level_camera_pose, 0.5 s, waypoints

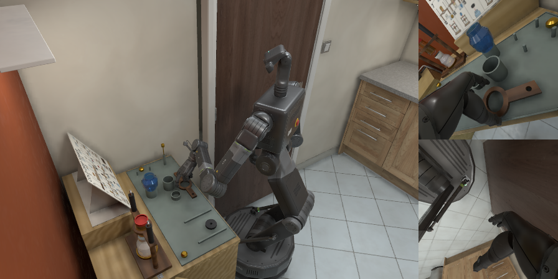R 362 1338 1554, 90 42 -9, -32 80 51, 96, tips 15 -12 123, 21 106 124, 4 106 125, -13 107 122, -28 104 102. L -136 1229 1275, 0 100 0, 73 0 69, 87, tips 15 2 125, 23 -98 127, 6 -101 125, -10 -40 65, -21 -39 59. Base. Camera 2055, 0 59 80, 100 0 0
R590835639590542491468580551096t500500500i500500500m500500500r500500500l500500500 L466807569500600500573500569087t500500500i500500500m500500500r500500500l500500500 B500500500

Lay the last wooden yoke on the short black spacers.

L466813569500600500573500569062t500490499i500506498m500514500r500500501
